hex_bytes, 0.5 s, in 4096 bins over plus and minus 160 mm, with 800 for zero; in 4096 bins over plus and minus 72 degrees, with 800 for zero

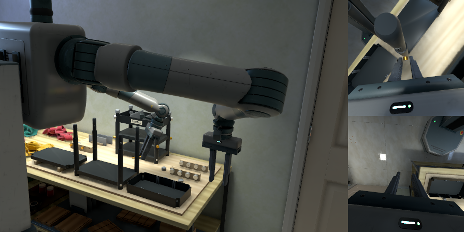R 185 495 993, 0 100 0, -86 0 51, 40. L -132 606 1438, -36 93 -12, -32 0 95, 25. Base. Camera 1511, 1 26 97, 100 -5 0

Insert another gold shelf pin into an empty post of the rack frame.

800800800800800800AFA7C380F7807FE7FD7FECDF800800800
